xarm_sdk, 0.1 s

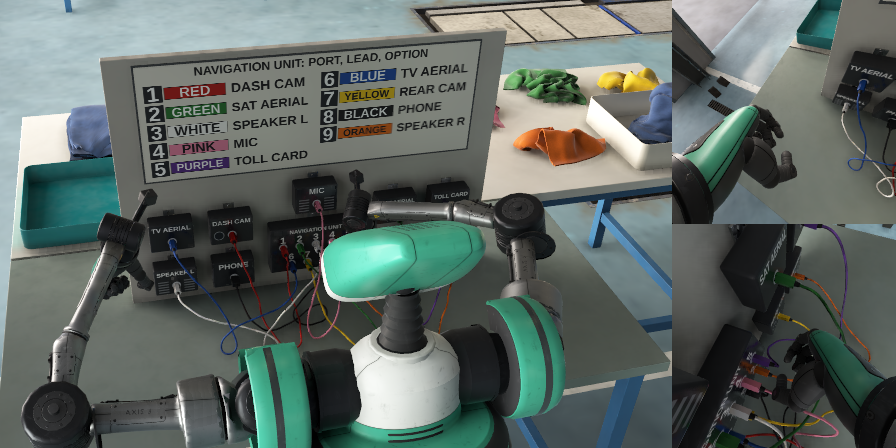R 627 -90 127, 45 37 -81, 0 -91 -42, 10, tips 17 29 106, 18 65 108, 6 43 74, -10 40 66, -22 38 60. L 459 388 249, 10 -40 -91, -62 -74 26, 12, tips 17 -28 106, 17 -66 108, 6 -43 75, -10 -40 66, -21 -39 59. Base. Camera -833 368 1272, 79 -23 -57, -25 -97 3
right.set_servo_cartesian([626.6, -90.2, 126.7, -152.9, -24.0, -11.8])
right.set_gripper_position(88)
right.move_thumb(17.3, 29.1, 106.4)
right.move_index(17.7, 64.9, 107.9)
right.move_middle(5.9, 43.3, 74.2)
right.move_ring(-9.6, 40.0, 66.2)
right.move_little(-21.6, 38.5, 59.5)
left.set_servo_cartesian([458.7, 387.7, 249.2, 164.1, -19.0, -34.9])
left.set_gripper_position(109)
left.move_thumb(17.4, -27.6, 106.3)
left.move_index(17.4, -66.4, 107.7)
left.move_middle(5.8, -43.4, 74.6)
left.move_ring(-9.7, -40.3, 66.1)
left.move_little(-21.3, -38.8, 59.4)
base.move(0.0, 0.0, 0.0)

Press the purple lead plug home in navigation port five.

right.set_servo_cartesian([637.3, -90.0, 125.1, -153.4, -22.0, -10.6])
right.move_index(17.6, 64.9, 107.9)
right.move_middle(5.8, 43.5, 73.8)
right.move_ring(-9.7, 40.8, 65.8)
right.move_little(-21.2, 39.3, 58.8)
left.set_servo_cartesian([458.7, 387.6, 249.2, 164.1, -19.0, -34.9])
left.set_gripper_position(112)
left.move_thumb(17.2, -26.9, 106.7)
left.move_index(17.4, -66.8, 107.5)
left.move_middle(5.7, -43.5, 74.7)
left.move_ring(-9.8, -40.4, 66.3)
left.move_little(-20.8, -39.0, 59.1)
base.move(0.1, -0.1, 0.0)
